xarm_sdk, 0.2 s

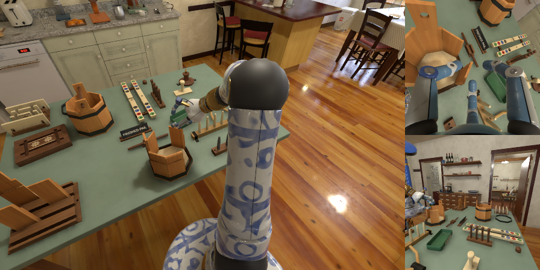R 578 -71 210, 55 54 -64, 70 -72 0, 45, tips 0 -31 147, 26 15 146, -26 15 146. Base. Camera 11 113 730, 61 -32 -72, -47 -88 0
arm.set_servo_cartesian([577.6, -71.1, 209.6, 180.0, -50.0, 44.3])
arm.set_gripper_position(267)
arm.move_thumb(0.0, -30.7, 146.5)
arm.move_index(26.4, 15.2, 146.4)
arm.move_middle(-25.9, 15.1, 146.2)
base.move(0.0, 0.0, 0.0)

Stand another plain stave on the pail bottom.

arm.set_servo_cartesian([573.7, -32.5, 238.4, 180.7, -49.9, 47.3])
arm.set_gripper_position(271)
arm.move_thumb(0.0, -30.8, 146.5)
arm.move_index(26.7, 15.7, 146.1)
arm.move_middle(-26.7, 15.0, 145.9)
base.move(0.0, 0.2, 0.0)
